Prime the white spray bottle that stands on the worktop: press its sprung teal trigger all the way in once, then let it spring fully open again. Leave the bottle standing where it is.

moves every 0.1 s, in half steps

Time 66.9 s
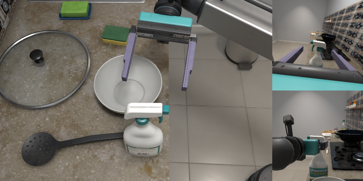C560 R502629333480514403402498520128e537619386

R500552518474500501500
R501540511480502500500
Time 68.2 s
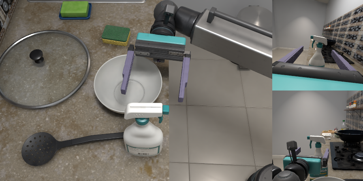C560 R501638330482500402402500518128e534638384

R487504426502488499500
R488502428500488500467
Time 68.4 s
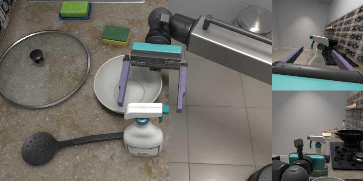C560 R499638320487501401401500513128e530638378

R492502435500490500500
R494500445500492500460
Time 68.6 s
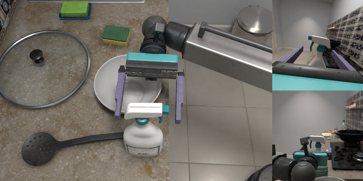C560 R498639313491500400400500509128e526638372

R496500460500494500460
R499500474500496500460
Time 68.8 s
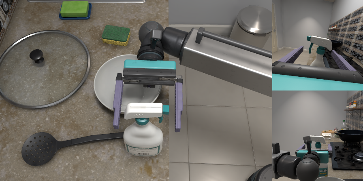C560 R497639309493500400400500507128e524638367

R499500489
hold
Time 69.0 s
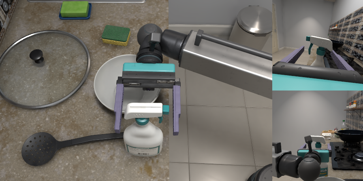C560 R497639307494500400400500506120e524638366

R500500500500500500460
R500500500500500500476
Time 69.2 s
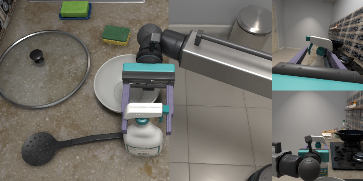C560 R497639307494500400400500506088e524638366

hold
hold
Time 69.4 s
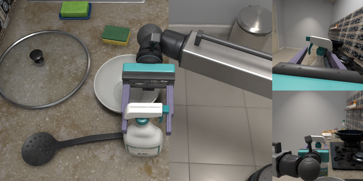C560 R497639307494500400400500506082e524638366

hold
R500500500
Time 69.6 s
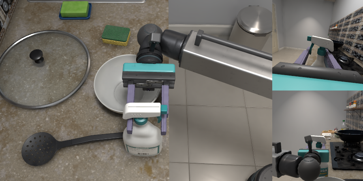C560 R497639307494501400400500506065e524638366

R500500500500500500491
hold
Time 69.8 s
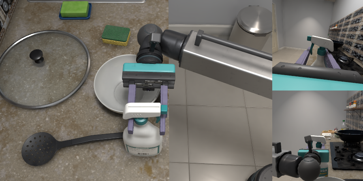C560 R497639307494501400400500506060e524638366

R500500500499500498490
hold
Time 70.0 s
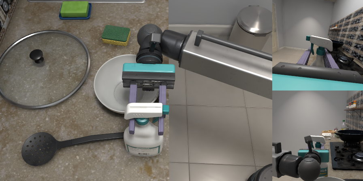C560 R497639307494501400400499506054e524639366

R500502500499500498490
R500502500499500498490
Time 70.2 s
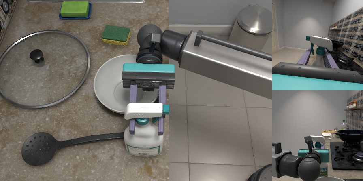C560 R497639307494500400400499506053e524639366

R500504500501500497490
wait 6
R500500500500500500500
hold
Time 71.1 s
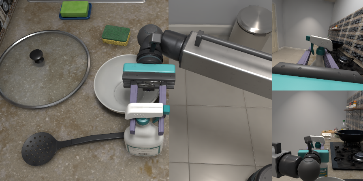C560 R497639307494500400400499506053e524639366

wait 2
R500500500500500500534
hold
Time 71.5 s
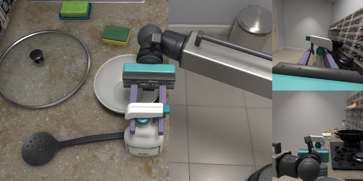C560 R497639307494500400400499506053e524639366

hold
hold
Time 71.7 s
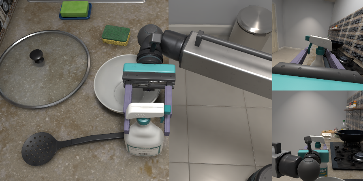C560 R497639307494500400400499506080e524639366

hold
hold
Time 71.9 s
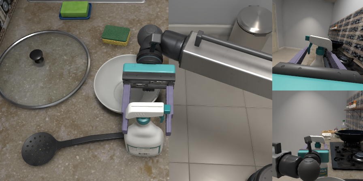C560 R497639307494500400400499506087e524639366

R501500506499500498524
R502502523501502497500
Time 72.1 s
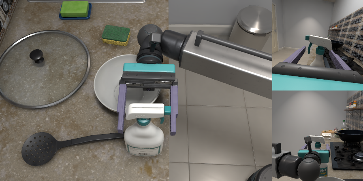C560 R497639307494500400400500506108e524639366

R503502545501506497521
R507500567500510500500
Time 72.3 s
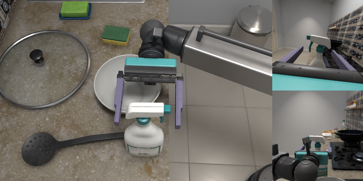C560 R498639312492501400400501508128e526639370

R511500581500512500500
R516498585500514500500
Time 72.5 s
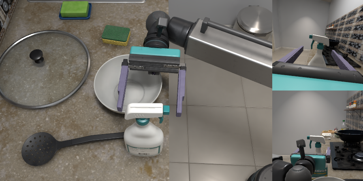C560 R499639322486500401401501514128e529639377

R518498585500514500500
R519498584500512500500
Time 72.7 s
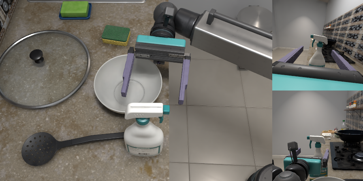C560 R501639331481500402402500519128e535639385

R519498577499510498500
R515498559499508498500
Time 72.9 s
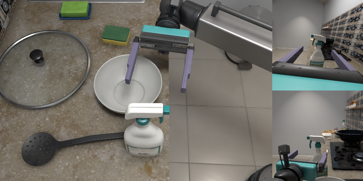C560 R503639339478500403403501522128e539639392

R510498535500506500500
R505500515
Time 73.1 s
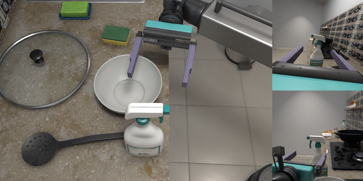C560 R504639342476500403403501524128e541639395

hold
hold
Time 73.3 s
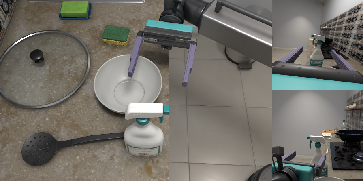C560 R504639343476500403403501524128e542639396

hold
hold
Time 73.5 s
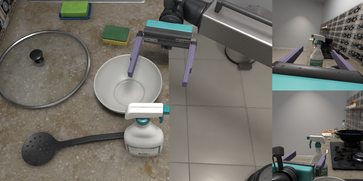C560 R504639342476500403403501524128e542639396

hold
hold
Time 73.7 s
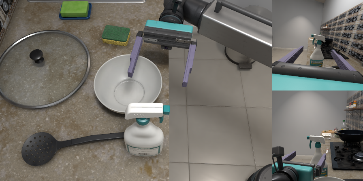C560 R504639342476500403403501524128e542639396

hold
hold
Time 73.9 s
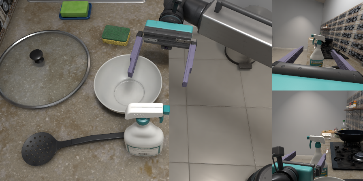C560 R504639342476500403403501524128e542639396

done
